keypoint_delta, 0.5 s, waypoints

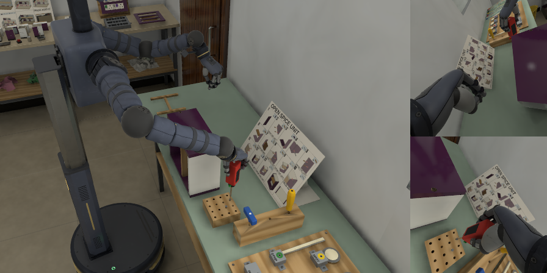R 107 998 1041, 0 100 0, 52 0 85, 35, tips 14 22 124, 18 72 125, 4 72 125, -12 71 122, -27 68 109. L 34 881 1458, -2 100 -1, -80 -1 60, 0, tips 15 -44 118, 24 -44 123, 7 -47 123, -10 -42 58, -22 -41 53. Base. Camera 2086, 0 63 78, 100 -1 0

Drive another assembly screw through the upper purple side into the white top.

R500502500508500512493501487t503550475i502470489m501484494r500491498l500500500 L500500500t499496497i500499501m497503499r500498496l500498497 B500500500
